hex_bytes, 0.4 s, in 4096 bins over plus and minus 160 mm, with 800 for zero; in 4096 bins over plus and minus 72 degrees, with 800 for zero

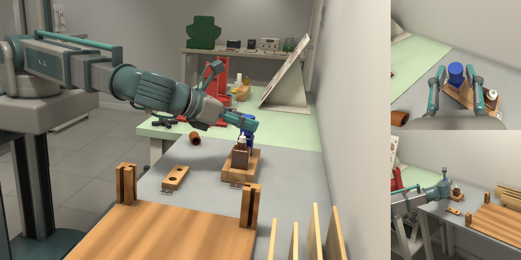R 127 239 767, 89 34 30, 32 0 -95, 45. Camera 345, 1 33 95, 100 -4 0

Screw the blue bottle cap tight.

8008008008197477F3889
